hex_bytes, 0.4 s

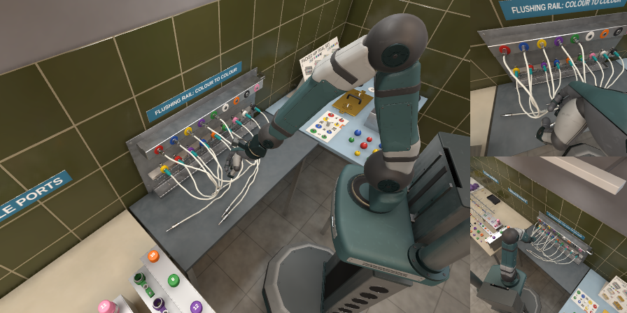R -24 708 537, -47 76 -45, -19 41 89, 7, tips 18 31 106, 18 63 108, 6 44 74. Base. Camera 983, 1 75 66, 100 -1 0

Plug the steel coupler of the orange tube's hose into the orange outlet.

7B8636B888A0769478EDB800800800800800800800800800800800800
